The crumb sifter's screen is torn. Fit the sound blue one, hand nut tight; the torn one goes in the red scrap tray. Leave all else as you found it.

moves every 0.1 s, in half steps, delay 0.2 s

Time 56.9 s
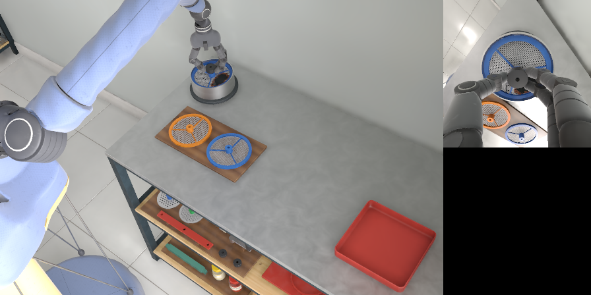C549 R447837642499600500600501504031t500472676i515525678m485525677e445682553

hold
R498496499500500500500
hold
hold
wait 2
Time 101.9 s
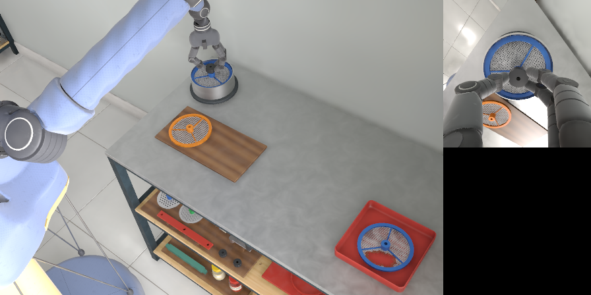C549 R446835642500600500600500502031t500473676i515526677m485526678e450687549

R498498499500566500500e530546490
R498498499500588500500
R500498500502596501500
R500498500500596500500e521540496
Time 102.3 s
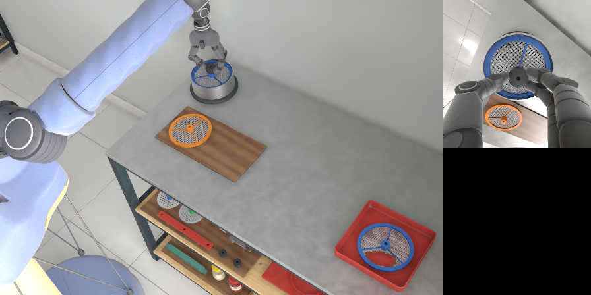C549 R446836642500600500594500465031t500473676i515526677m485526678e455693547

R500498500500598500500
R500498500500596500500
R501498498500596500500e516534495
R501498498502596501500t500517494i500489497m500487496
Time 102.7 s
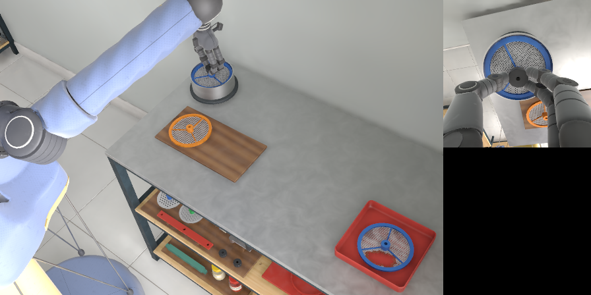C549 R447835642500600500544500410031t500473676i515526677m485526678e459700545

R501498498502596501500e516536495
R500498497500596500500
R500498497500596500500e511530498
R500498497500596500500
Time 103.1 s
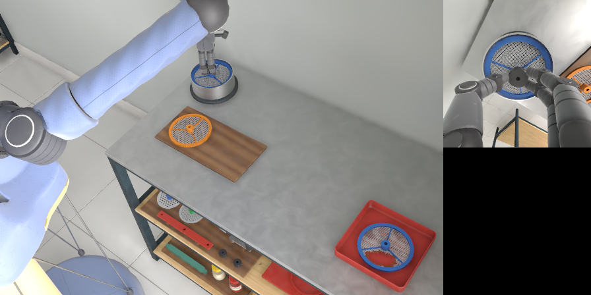C549 R447836642500600500472500404031t500473676i515526677m485526678e462706543

R501498496500596500500e512532497
R501498496500594500500
R499498494500592500500
R498498496500592500500
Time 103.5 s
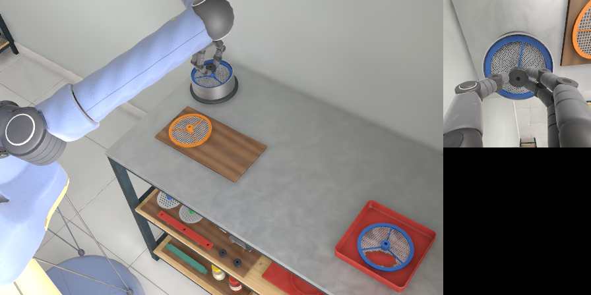C549 R448836642500600500414500449031t500473676i515526677m485526678e465711541

R498498496500590500500e500508503
R496498495500590500500
R496498495500592500500e499504504
R496498495500592500500
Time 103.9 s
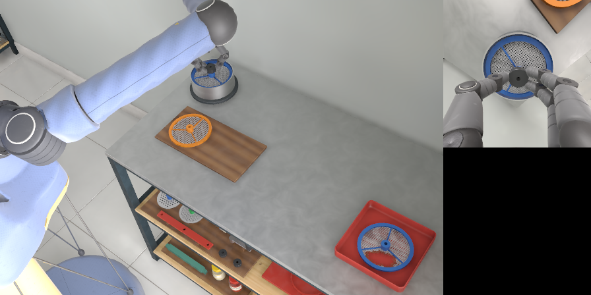C549 R448836641500600500401500517031t500473676i515526677m485526678e466713540

R496498495500592500500e499504504
R496498495499592502500
R495498496499590502500e498504506
R495498496500590500500
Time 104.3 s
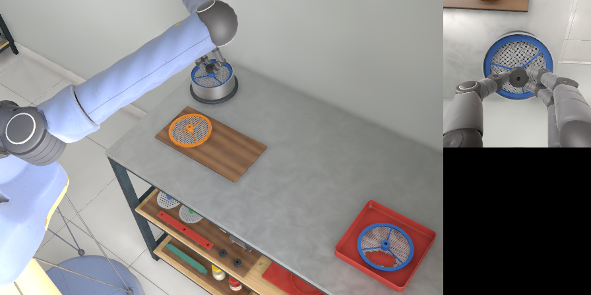C549 R447836641500600500437500578031t500474676i515527677m485527678e466713540

R495498496500592500500e498502506
R494498498500592500500
R494498498500592500500e498502506
R496498499499592502500
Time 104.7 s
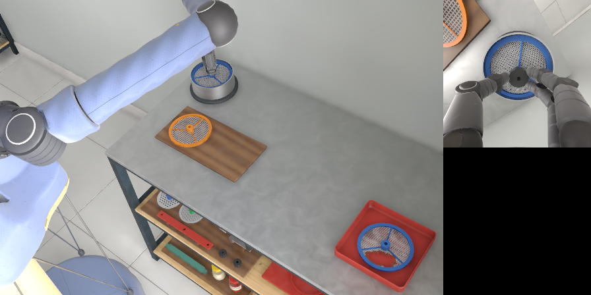C549 R447836641500600500512500599031t500474676i515527678m485527678e466713540

R496498499499588502500e497502508
R496498499500558500500
R496498499500522500500
R497498498500504500500
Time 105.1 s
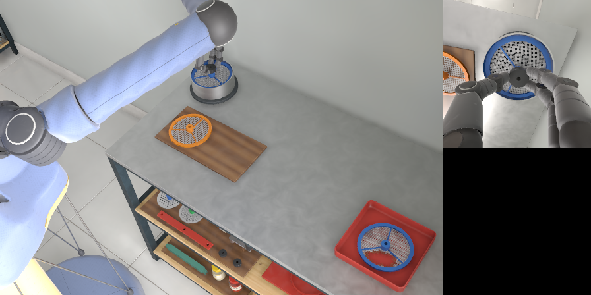C549 R447836641500600500564500577031t500474676i515527678m485527678e465712541

hold
Rt500513496i500489497m500488497
Rt500506499i500496499m500495499
R497498498500498500500t500499500i500501500m500501500e493492510
R498500499500492500500t500498500i500502500m500502500
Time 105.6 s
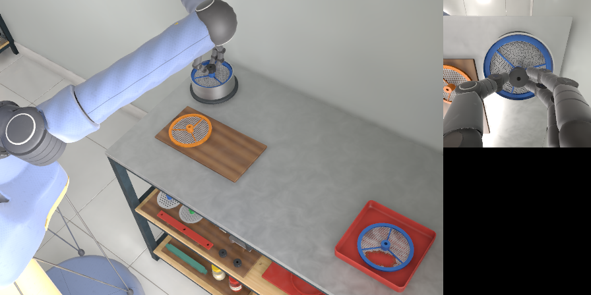C549 R447836641500600500568500574031t500474676i515527678m485527678e465712541

R500500503500484500500t500497500i500503500m500503500
R500498503500458500500t500496500i500503500m500504500
R499496502500426500500t500494500i500505500m500505500
R498494499501408498500t500494500
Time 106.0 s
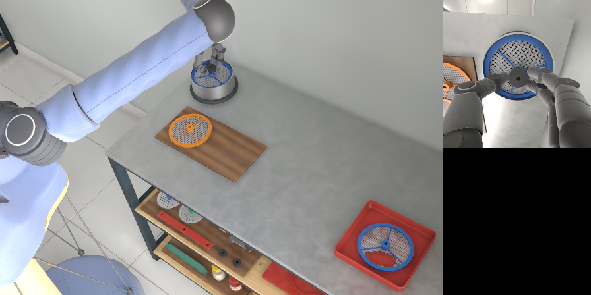C549 R447836641500600500560500580038t500470676i515530678m485530678e464709542

R498494499500404497500e489482512
R498496499498404499500t500499500m500501500
R497498500500404500500
R498496499500402500500
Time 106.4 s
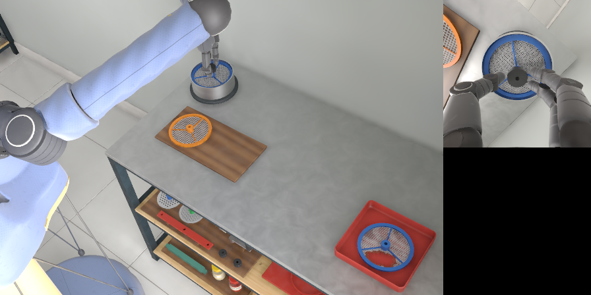C549 R447836641500600500494500600048t500464676i515534678m485534678e461704544

R497496498501402498500e486480512
R497496498501404498500
R497496498500404500500
R497496500500402500500e482480514
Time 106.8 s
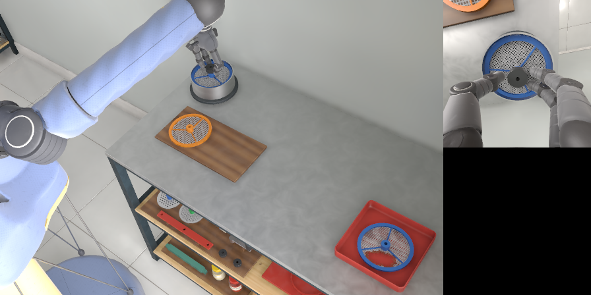C549 R447836642500600500427500568048t500464676i515534678m485534678e458697545

R497494500501404498500
R498496496501404498500
R498494499498402499500
R498496499498402499500e477480520
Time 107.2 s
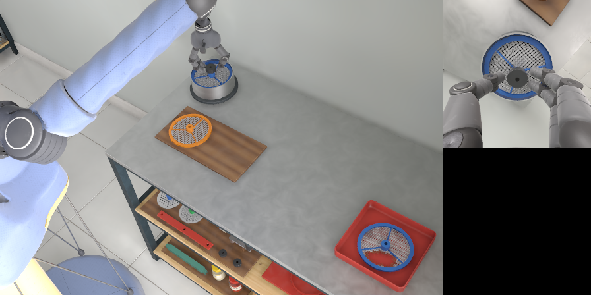C549 R447836642500600500400500500048t500464676i515534678m485534678e453690548

R497496500501404498500
R500498497501404498500
R497496498500402500500e478482519
R496496499500404500500e490494510
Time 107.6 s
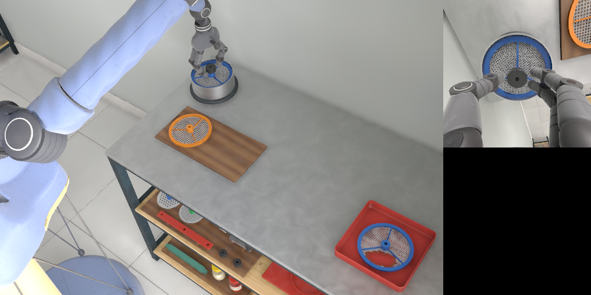C549 R447836642500600500428500431048t500464676i515534678m485534678e447684551

R497496498500408500500e498504506
R498498496500408500500e502508504
R498496499501408498500e505510504
R498496499501408498500e504510505
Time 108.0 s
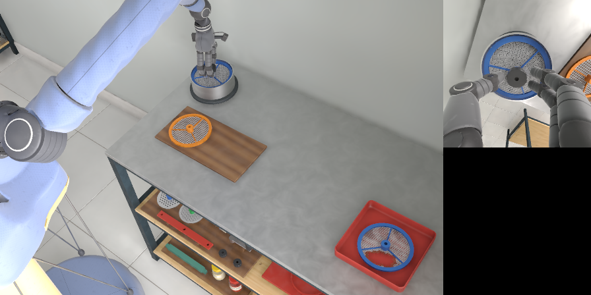C549 R447836641500600500493500400048t500464676i515534678m485534678e445682552

R497498498500406500500e501508506
R496496499500406500500e501508506
R497496500500408500500e502508504
R498496499500408500500e504510505
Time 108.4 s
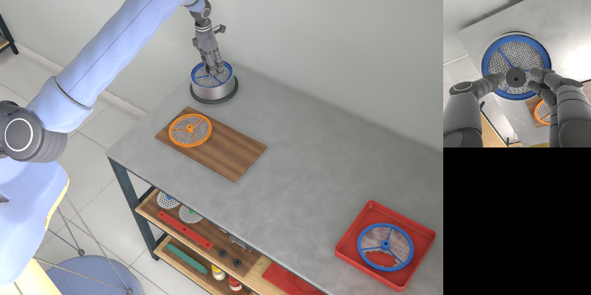C549 R447836641500600500561500421048t500464676i515534678m485534678e445682552

R497498498501408498500e504510505
R498496499501408498500e501508506
R498496499500432500500e501508506
R497496498500470500500
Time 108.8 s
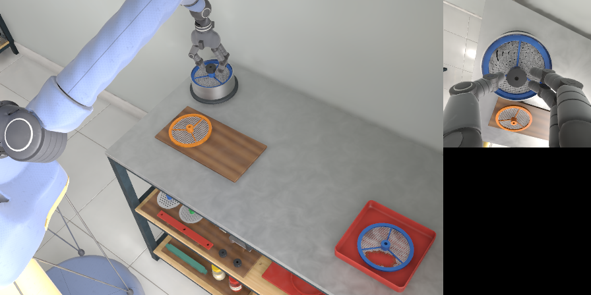C549 R447836642500600500598500481048t500464676i515534678m485534678e445682552

hold
hold
Rm500499500
R497498500500502500500t500509500i500491500m500495500e510518503
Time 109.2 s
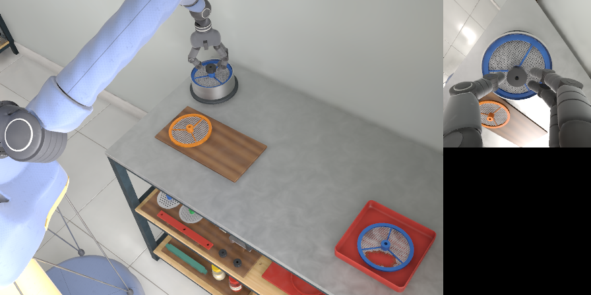C549 R447836641500600500600500503048t500464676i515534678m485534678e445682552

Rt500510500i500490500e516522499
R498496499500504500500t500505500i500496500m500495500
Rt500499500i500496500m500495500
R498496499501506498500t500502499i500499500m500499500
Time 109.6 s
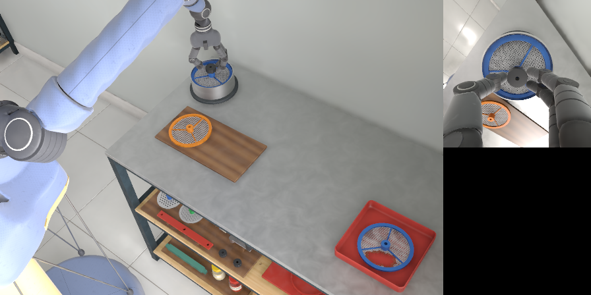C549 R447836641499600500600501501037t500469677i515528678m485529678e447684551

R498496499500516500500t500513496i500492498m500494498
R498496499500548500500t500523492i500485495m500487495
R498498499500582500500t500528489i500480493m500483494e526538492
R500496500500598500500t500525490i500482493m500486495
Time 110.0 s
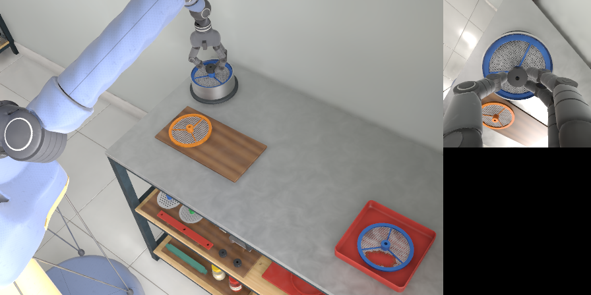C549 R447836642500600500597500475032t500471676i515526678m485524677e448685550

R501496498500600500500t500524491i500482494m500486496
R500496497500598500500m500487496e526540492
R500496497500598500500t500523492i500483495
R500496497500600500500m500488497
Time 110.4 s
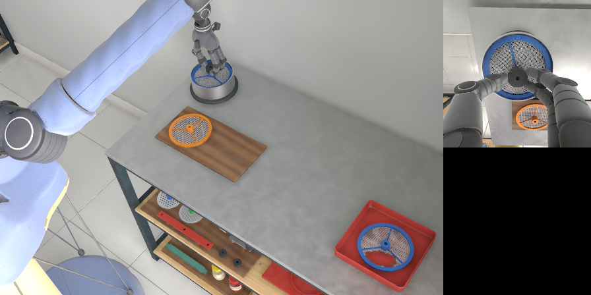C549 R446836642500600500561500421031t500471676i515526677m485524677e454692547

R500496497500600500500e519538494
R500496497500598500500t500522492i500484495m500489497
R500496497500600500500i500485495e519538494
R500498497500598500500t500521493m500490497
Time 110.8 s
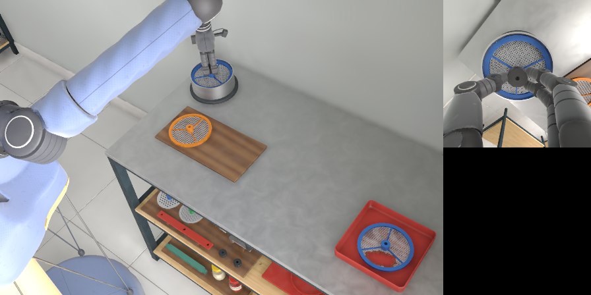C549 R447836642500600500480500402031t500471676i515525678m485524677e458699545

R498498496500600500500t500520493i500486495
R498498496500598500500i500486496e515538496
R498496496500596500500m500491497
R498496496499596502500
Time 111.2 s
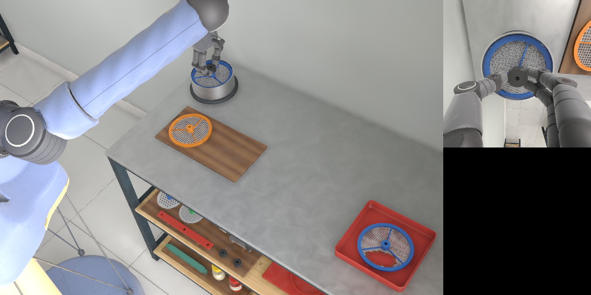C549 R447836642500600500418500442031t500471676i515525678m485524677e462705543

R496498495499596502500e511532498
R496498495500594500500
R496498495500594500500
R495498496500594500500
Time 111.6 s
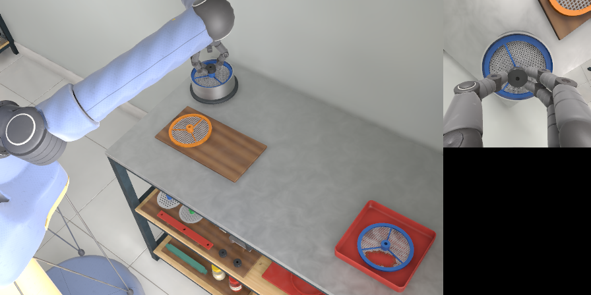C549 R447836642500600500400500503031t500471676i515525678m485524677e464711542

R495498496500594500500e502512504
R495498496500594500500t500519494
R494498498499594502500e498504506
R494498498499594502500
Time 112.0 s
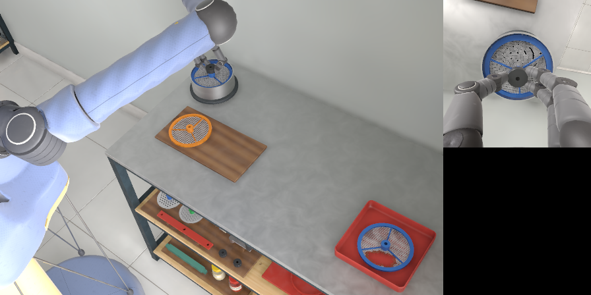C549 R447836642500600500427500568031t500472676i515526678m485525677e465713541

R494498498500594500500e499504504
R496498499500596500500t500517494i500486495
R496498499500594500500e499504504
R496498499500594500500
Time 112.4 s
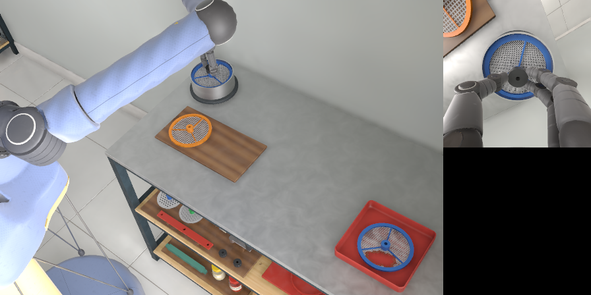C549 R447836641500600500491500600031t500472676i515526678m485525677e465713541

R494498501500594500500e499504504
R497496500502592501500t500518494e499500502
R497496500502564501500
R497498500500526500500
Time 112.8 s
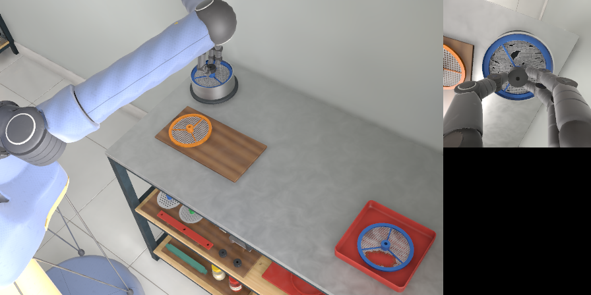C549 R447836641500600500559500580031t500472676i515526678m485525677e465712541

hold
hold
Rt500516495i500487496m500491497e496496505
R497496500500496500500t500507498i500494498m500496499
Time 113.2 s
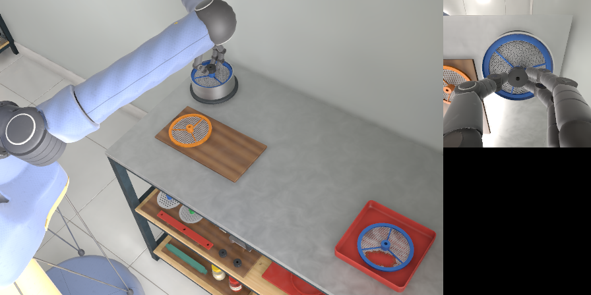C549 R447836641500600500569500573031t500472676i515526678m485525677e465712542

R497496500500490500500t500499500i500501500m500501500
R497498500500480500500t500498500i500501500m500502500
R497498500501448498500t500498500i500503500m500503500
R497496500501418498500t500497500i500503500m500504500
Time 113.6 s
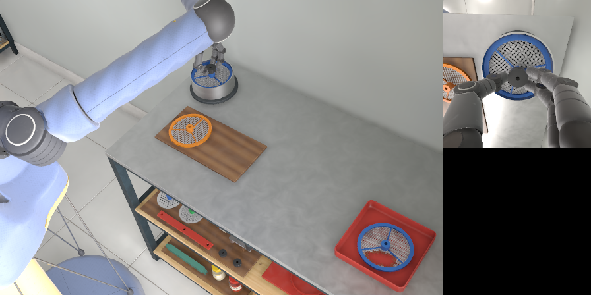C549 R447836641500600500563501578035t500470676i515528678m485527677e464711542

R498494499500406500500t500495500i500506500m500506500
R500496497500404500500t500495500
R497496498500404500500t500497500m500504501
R497496498500404500500e488484513
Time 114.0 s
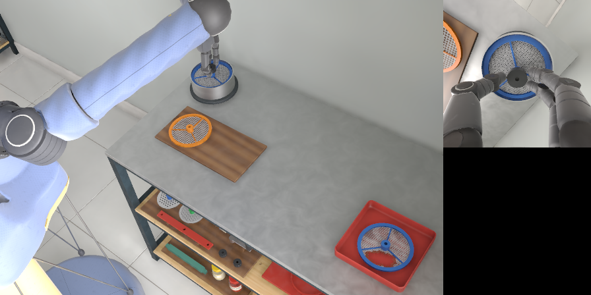C549 R447836642500600500500500600046t500464677i515533678m485532677e461704543

R498496499501404498500
R498498499501406498500
R497496498500406500500
R497496498498404499500e484480515
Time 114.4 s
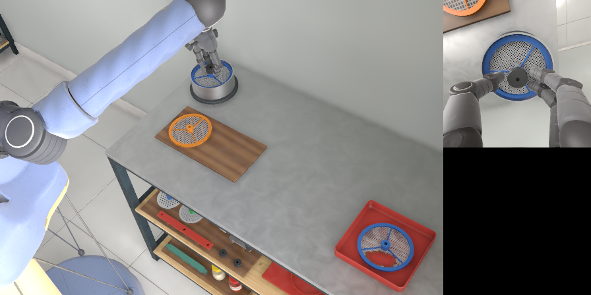C549 R447836642500600500432500573048t500464677i515534678m485534678e458698545

R498494499501404498500
R498496499501402498500
R498496499500402500500
R497496500500402500500
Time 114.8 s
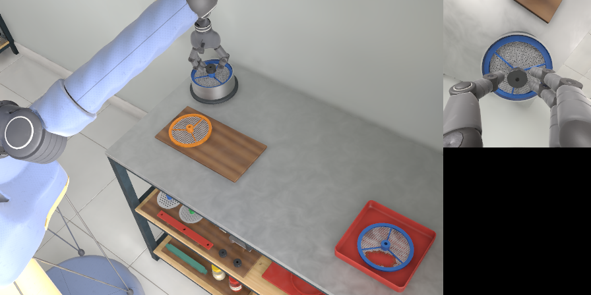C549 R447836641500600500400500497049t500464677i515534678m485534678e454692547

R498496499501402498500
R497496498501402498500e476480519
R497496498500404500500
R497496498500406500500e484490515
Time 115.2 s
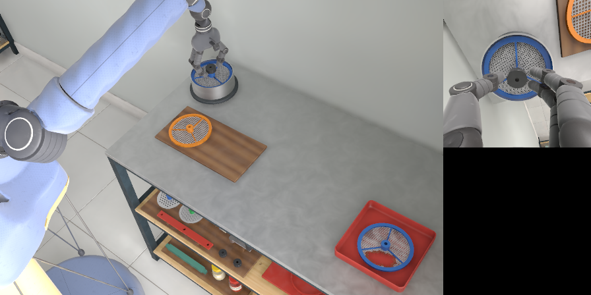C549 R447836641500600500430500428049t500464677i515534678m485534678e448685551

R497494500501408498500e497502508
R498498499501410498500e501508506
R497498498500410500500e501508506
R497496498500408500500e504510505
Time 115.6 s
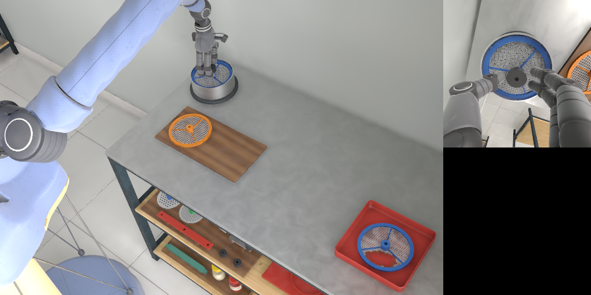C549 R447836642500600500485500401049t500464677i515534678m485534678e445682552

R498496499501408498500e504508505
R498498499501410498500e501508506
R496496499500410500500e501510506
R496496499500408500500e504510505
